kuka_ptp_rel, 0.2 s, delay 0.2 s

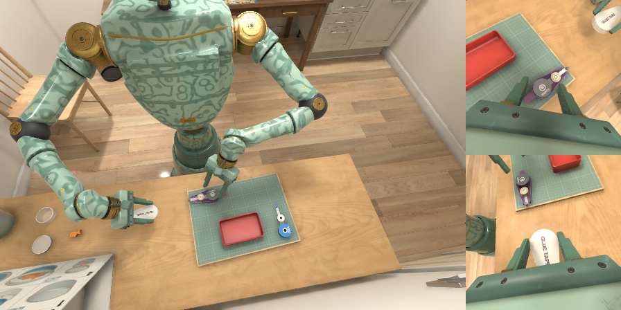R joints 61 46 -72 88 -98 73 -86, 479 -162 933, -3 61 -79, 100 6 1, 54. L joints 64 42 -90 120 54 -65 -119, 427 67 931, 41 -42 -81, -71 -71 0, 58. Torso joints 393. Base. Camera 725 76 1727, -47 9 -88, 15 99 2

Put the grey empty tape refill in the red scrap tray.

R: PTP_REL {A1 0.00, A2 0.05, A3 -0.01, A4 0.20, A5 -0.09, A6 -0.05, A7 0.19}
R: GRIP(44.3)
L: PTP_REL {A1 -1.77, A2 -1.19, A3 -0.64, A4 -2.61, A5 -2.54, A6 2.33, A7 -1.23}
